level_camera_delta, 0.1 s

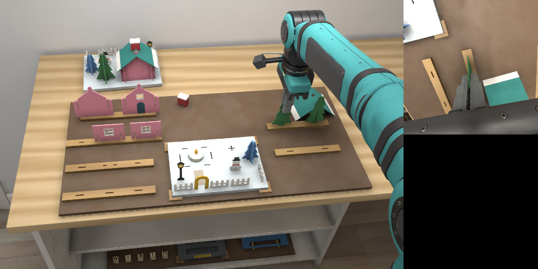R 236 756 806, 0 100 0, -13 0 99, 2. Camera 841, 2 73 68, 100 -3 0

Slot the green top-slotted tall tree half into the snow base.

R500497500500500500498
